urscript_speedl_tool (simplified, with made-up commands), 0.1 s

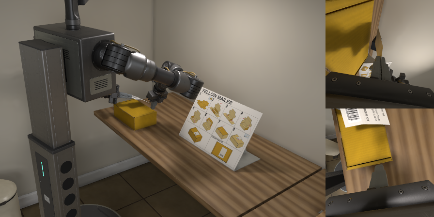R -36 756 1725, -25 91 34, 81 0 59, 0. L -177 736 1828, 97 19 13, 17 -97 16, 0. Base. Camera 887, 1 41 91, 100 -3 0

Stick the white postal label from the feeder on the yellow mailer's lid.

right: speedl(in_tool([0.000, 0.000, 0.000, 0.00, 0.00, 0.00]), a=5)
right: rq_move(255)
left: speedl(in_tool([-0.054, -0.005, -0.029, 0.01, -0.12, 0.05]), a=5)
left: rq_move(255)
set_base([0.000, 0.000, 0.00])
